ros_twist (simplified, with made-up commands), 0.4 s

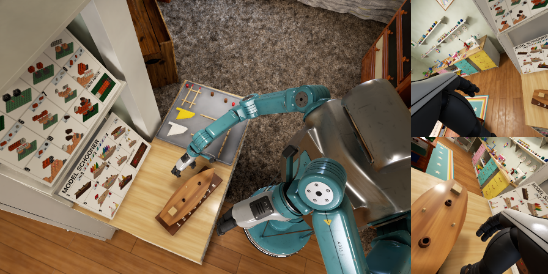R 520 -288 125, -1 0 -100, 98 19 -1, 60, tips 15 9 125, 21 84 125, 4 84 126. L 448 71 670, 0 0 -100, -100 0 0, 96, tips 15 12 123, 21 -106 124, 4 -106 125. Base. Camera 568 146 1273, -15 -44 -88, -95 33 0

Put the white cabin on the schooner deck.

right_twist: {linear: {x: -0.143, y: -0.185, z: -0.009}, angular: {x: 0.00, y: 0.00, z: -0.66}}
right_gripper: {position: 0.060}
right_thumb: {thumb_x: 0.000, thumb_y: 0.000, thumb_z: 0.000}
right_index: {index_x: 0.000, index_y: 0.000, index_z: 0.000}
right_middle: {middle_x: 0.000, middle_y: 0.000, middle_z: 0.000}
left_twist: {linear: {x: 0.000, y: 0.000, z: 0.000}, angular: {x: 0.00, y: 0.00, z: 0.00}}
left_gripper: {position: 0.096}
left_thumb: {thumb_x: 0.000, thumb_y: 0.000, thumb_z: 0.000}
left_index: {index_x: 0.000, index_y: 0.000, index_z: 0.000}
left_middle: {middle_x: 0.000, middle_y: 0.000, middle_z: 0.000}
cmd_vel: {linear: {x: 0.000, y: 0.000}, angular: {z: 0.000}}
